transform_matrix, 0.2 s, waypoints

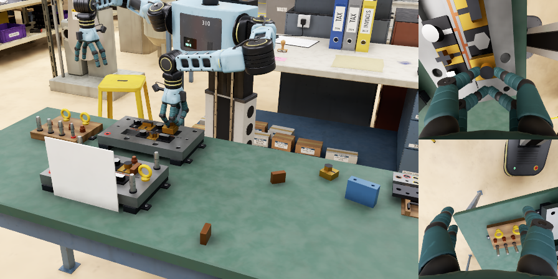R 303 -421 217, 0 0 -100, 0 100 0, 112, tips 19 -66 131, 19 66 131, -19 66 131, -19 -66 131. L 356 73 94, -4 0 -100, -100 -4 4, 17, tips 18 14 131, 19 -19 131, -19 -5 127, -19 6 127. Base. Camera 1420 997 717, -73 -53 -44, -59 80 1
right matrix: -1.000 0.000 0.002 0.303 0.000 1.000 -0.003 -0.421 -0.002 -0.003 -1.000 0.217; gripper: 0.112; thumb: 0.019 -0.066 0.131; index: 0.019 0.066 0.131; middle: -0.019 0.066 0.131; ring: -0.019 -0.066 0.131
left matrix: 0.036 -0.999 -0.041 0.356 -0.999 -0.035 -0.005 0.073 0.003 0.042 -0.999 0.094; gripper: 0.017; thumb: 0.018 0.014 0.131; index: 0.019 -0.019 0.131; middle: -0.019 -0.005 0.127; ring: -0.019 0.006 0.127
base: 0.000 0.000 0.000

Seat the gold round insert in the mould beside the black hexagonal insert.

right matrix: -1.000 0.014 0.005 0.303 0.014 1.000 -0.009 -0.421 -0.005 -0.009 -1.000 0.217
left matrix: 0.037 -0.999 -0.011 0.356 -0.999 -0.037 0.001 0.073 -0.001 0.011 -1.000 0.088; gripper: 0.003; thumb: 0.018 -0.007 0.121; index: 0.019 0.016 0.111; middle: -0.019 0.014 0.115; ring: -0.019 -0.013 0.115
base: 0.000 -0.001 0.001
